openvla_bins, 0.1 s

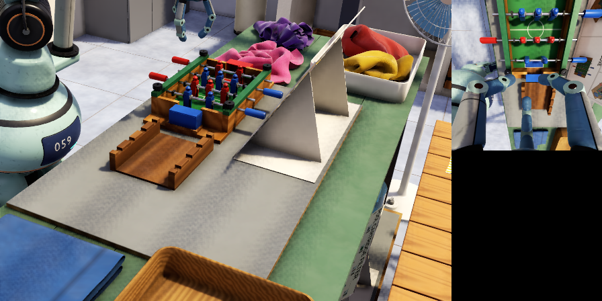R -93 -299 1402, -6 85 52, 59 45 -67, 45, tips 0 -30 146, 26 15 147, -27 15 146. Base. Camera 726, 6 -85 -52

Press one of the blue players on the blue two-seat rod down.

128 128 128 128 128 128 80 128 128 128 128 128 128 128 128 128 128 128 128
